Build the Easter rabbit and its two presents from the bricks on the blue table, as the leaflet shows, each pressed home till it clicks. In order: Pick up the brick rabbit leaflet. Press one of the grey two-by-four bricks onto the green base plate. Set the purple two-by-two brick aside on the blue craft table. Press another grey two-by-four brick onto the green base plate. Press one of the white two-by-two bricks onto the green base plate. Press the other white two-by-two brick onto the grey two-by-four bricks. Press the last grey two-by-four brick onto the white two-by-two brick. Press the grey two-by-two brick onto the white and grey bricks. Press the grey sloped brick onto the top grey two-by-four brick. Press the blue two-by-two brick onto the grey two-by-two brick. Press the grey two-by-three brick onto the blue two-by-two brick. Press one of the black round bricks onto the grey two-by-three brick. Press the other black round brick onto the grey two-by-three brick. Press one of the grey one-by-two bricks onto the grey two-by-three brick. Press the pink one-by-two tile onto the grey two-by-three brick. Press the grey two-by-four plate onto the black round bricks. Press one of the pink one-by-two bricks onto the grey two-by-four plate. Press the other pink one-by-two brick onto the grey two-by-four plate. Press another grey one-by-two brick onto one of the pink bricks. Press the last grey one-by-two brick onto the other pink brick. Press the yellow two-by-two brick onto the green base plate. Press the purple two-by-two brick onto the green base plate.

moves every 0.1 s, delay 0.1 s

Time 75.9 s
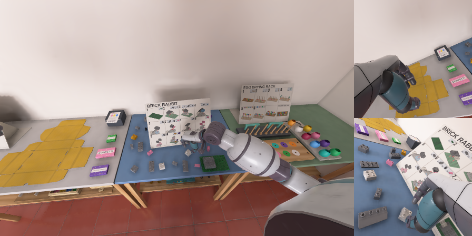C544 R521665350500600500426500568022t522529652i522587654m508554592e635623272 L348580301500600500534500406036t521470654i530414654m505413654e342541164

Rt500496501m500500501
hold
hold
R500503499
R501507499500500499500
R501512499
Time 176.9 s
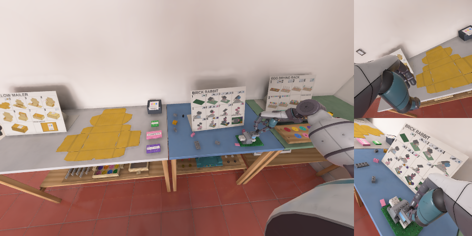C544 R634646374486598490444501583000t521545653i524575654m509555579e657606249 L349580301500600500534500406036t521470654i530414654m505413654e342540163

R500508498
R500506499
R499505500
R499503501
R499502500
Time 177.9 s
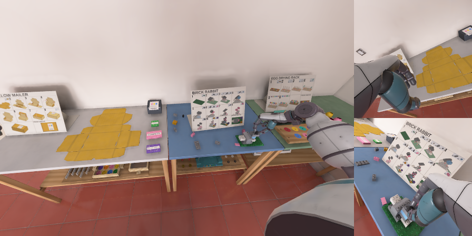C544 R633649374486598490445501583000t521545653i524575654m509555579e656607249 L349580301500600500534500406036t521470654i530414654m505413654e342540163

R499501500
R501501499t502510497i502489496m500501499
R501502499
R500503500
Ri501490497
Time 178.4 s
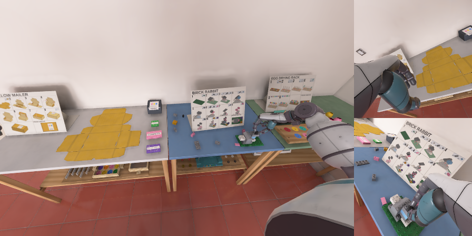C544 R633650374486598490445500583001t522545653i524575654m509556579e656607249 L349580301500600500534500406036t521470654i530414654m505413654e342540163

R500502500t502511497i502488497
Rt502512496
hold
Ri502488496
R500502500
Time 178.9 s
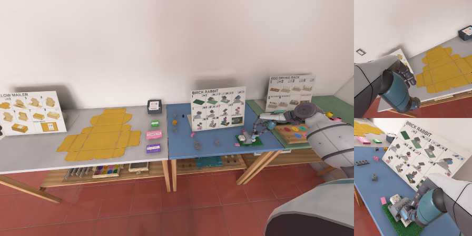C544 R633650374486598490445500583000t522545652i524575655m509556579e656607249 L349580301500600500534500406036t521470654i530414654m505413654e342540163

R500503500
R500504500
hold
R500503500
hold
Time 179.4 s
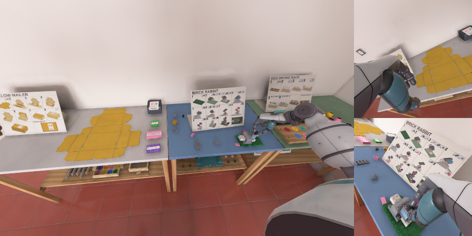C544 R633650374486598490445500583000t522545653i525575654m509556579e656607249 L349580301500600500534500406036t521470654i530414654m505413654e342540163

R500503500
hold
hold
R500502500t501506498i500494498
R501501500t500501500i500500501
R501500500t500499500i500501500
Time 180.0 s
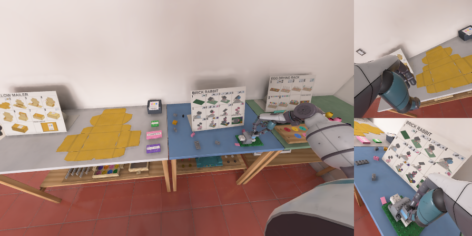C544 R633650374485598490445500583001t521544653i524575654m509556579e656607249 L349580301500600500534500406036t521470654i530414654m505413654e342540163

hold
Rt500499500i500500499
Rt500499500i500501500
Rt500496500i500503500
Ri500504500
Rt500496500i499502500m500499502
R500496500t500497500m500499507
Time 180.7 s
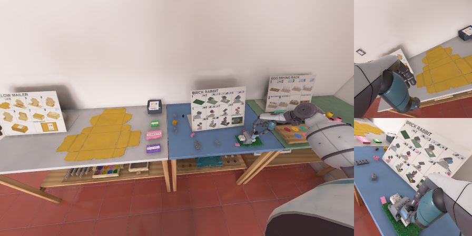C544 R634650374486598490445501583009t521539653i524580654m509556579e656607249 L349580301500600500534500406036t521470654i530414654m505413654e342540163

R500488500t500497500
R496482501500502500500m500501506
R489481502500505500500m500501505
R478484505500508499500t500495500i499504500m500500503
R464487508501510499500t500494500i499506500m500500503
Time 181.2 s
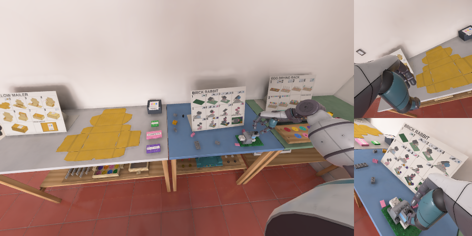C544 R631644375485598490448501586012t521536653i523580655m509556588e657606249 L348580301500600500534500406036t521470654i530414654m505413654e342540163

R453489511501510499500m500500502
R448491512501510499500m500500502
R446492513501510499500m500500502
R445493513501510500500m500499502
R445493513501509500500
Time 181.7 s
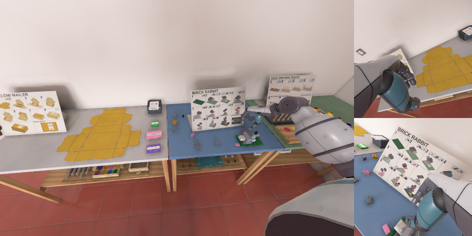C544 R607639380486599494464501593020t521530653i522586655m509556591e655607255 L349580301500600500534500406036t521470654i530414654m505413654e342540163

R446493514501508499500
R445494513501508499500
R445494513501509500500
R445494513501509500500
R445494514500509499500
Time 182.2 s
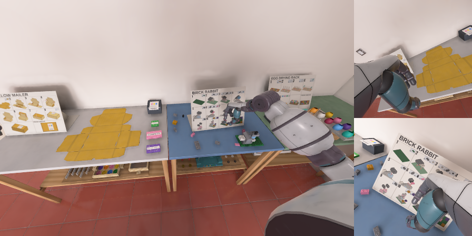C544 R580636387487599496479501598020t521530653i522586655m509555592e648610270 L349580301499600500534500406036t521470654i530414654m505413654e342540163

R445494514500509499500
R445494513501509499500
R445494513501509499500
R445494513501509499500
R445495513500510499500
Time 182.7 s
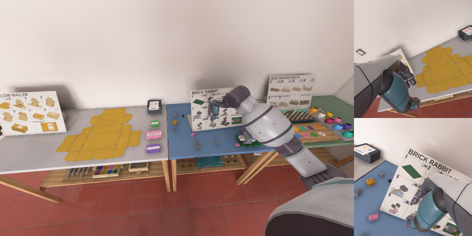C544 R552633393488599498495501600020t521530653i522586655m509555592e629619289 L349580301499600500534500406036t521470654i530414654m505413654e342540163

R445496513500510499500
R444495513501511499500
R444495513501512498500
R445496513500514498500
R445498514500516498500
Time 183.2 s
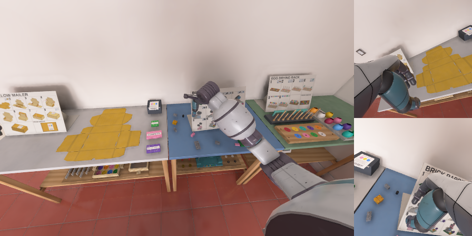C544 R524631400490600500515501599020t521530653i522586655m509555592e600626305 L349580301499600500534500406036t521470654i530414654m505413654e342540163

R449502516500517498500
R455505517500518497500
R467512520499519497500
R479519524499520497500
R494529529499519497500e468495510
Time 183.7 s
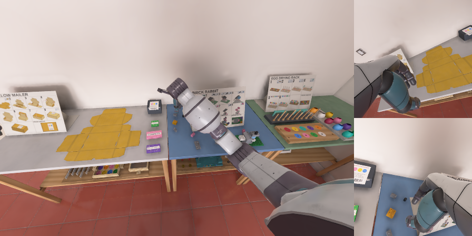C544 R503634408494600501544502590020t521530653i522586655m509555592e571626315 L349580301500600500534500406036t521470654i530414654m505413654e342540163

R506535534500516498500e479494507
R517540536500514498500e487495505
R522541536500512498500e490496505
R523540534499511498500
R524536532500510499500
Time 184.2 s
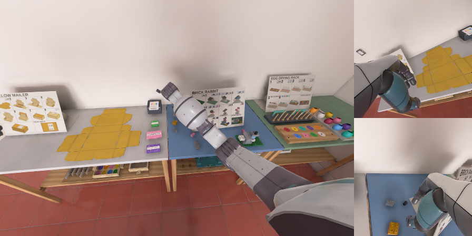C544 R507652425498600500566501575020t521530653i522586655m509555592e562623319 L348580301499600500534500406036t521470654i530414654m505413654e342541163

R522530527500510499500
R518526520500510499500
R512518513500508499500
R507515506500505500500
R504511502501503500500
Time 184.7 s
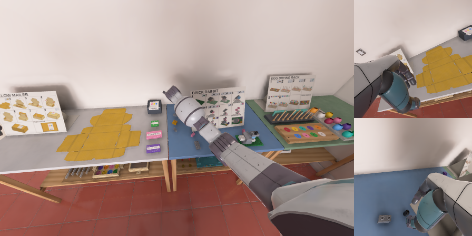C544 R515664435500600498577501564020t521530653i522586655m509555592e556620322 L348580301499600500534500406036t521470654i530414654m505413654e342541163

hold
hold
hold
hold
R500504499
R499507499499500499500
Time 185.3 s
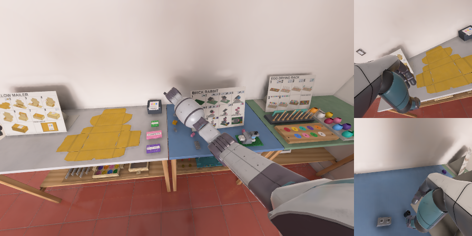C544 R515666436500600499578501562020t521530653i522586655m509555592e556620322 L348580301500600500534500406036t521470654i530414654m505413654e342540163

R499512499
R499512501i500499500
R500513500t500504500i500496500
R500509500
R501506500i500496500
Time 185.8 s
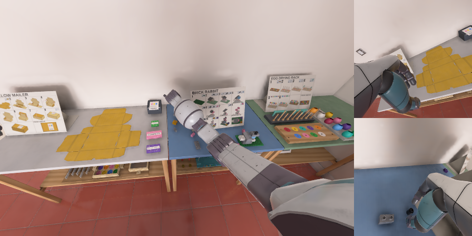C544 R515672435501600498578501562017t521532653i523584655m509555592e554621321 L348580301500600500534500406036t521470654i530414654m505413654e342541163

Rt500503500i500496500
Ri500496500
Rt500503500i500495500
Ri500495500
Rt500503500i500495500
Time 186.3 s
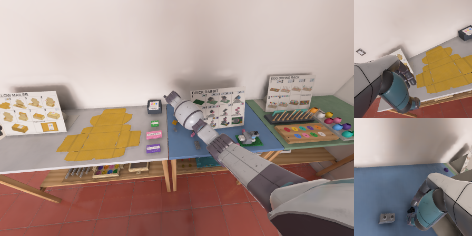C544 R515673435501600498578501562010t521536653i523578655m509555592e554621321 L348580301500600500534500406036t521470654i530414654m505413654e342540163

Rt500503500i501495500
Rt500503500i501495500
Rt500503500i501495500
Rt500501500i500498499
Rt501506498i501493497m500500498
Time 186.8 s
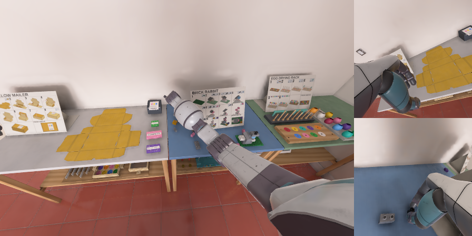C544 R515673436501600498578500562004t521539653i524572655m509555592e555621321 L348580301500600500534500406036t521470654i530414654m505413654e342541163

R499496500t501512497i502489496m500499496
R499488499t501513496i502488496
R495482494501499501500i502488496m500500496
R489481486502498502500t502513497i502487496m500500496e509505495
R480485474502495502500t502512497m500500496e511512488
